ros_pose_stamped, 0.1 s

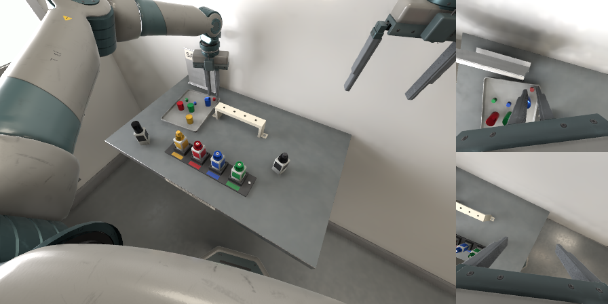R 583 -242 268, 0 0 -100, 0 -100 0, 128. L 757 242 47, 0 0 -100, 13 -99 0, 22. Base. Camera 127 17 537, 56 14 -81, 25 -97 0
right_pose: {position: {x: 0.5834, y: -0.2423, z: 0.2683}, orientation: {x: 1.000, y: -0.001, z: -0.001, w: 0.000}}
right_gripper: {position: 0.1280}
left_pose: {position: {x: 0.7570, y: 0.2416, z: 0.0471}, orientation: {x: 0.998, y: 0.064, z: 0.001, w: 0.000}}
left_gripper: {position: 0.0220}
base: {forward: 0.0000, left: 0.0000, turn_left: 0.000}

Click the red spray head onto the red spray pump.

right_pose: {position: {x: 0.5834, y: -0.2423, z: 0.2683}, orientation: {x: 1.000, y: -0.001, z: -0.001, w: 0.001}}
left_pose: {position: {x: 0.7573, y: 0.2411, z: 0.0303}, orientation: {x: 0.998, y: 0.064, z: 0.002, w: 0.000}}
base: {forward: 0.0000, left: 0.0001, turn_left: 0.000}
